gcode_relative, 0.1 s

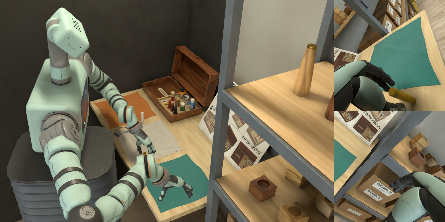R 400 -259 202, 0 0 -100, 99 17 0, 81, tips 13 -10 103, 18 89 104, 3 90 105. L 298 118 62, 0 0 -100, -85 53 1, 33, tips 13 -17 104, 18 -62 105, 3 -62 105. Base. Camera 313 -1149 1218, 5 81 -59, 100 -6 0

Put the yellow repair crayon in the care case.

T2 G91 G1 X0.0 Y-0.3 Z0.3 A-0.2 B-0.3 C0.0 S31.7
T2 M100 (thumb) -0.1 -2.8 -0.4
T2 M100 (index) 0.0 2.5 0.0
T2 M100 (middle) 0.0 2.5 0.0
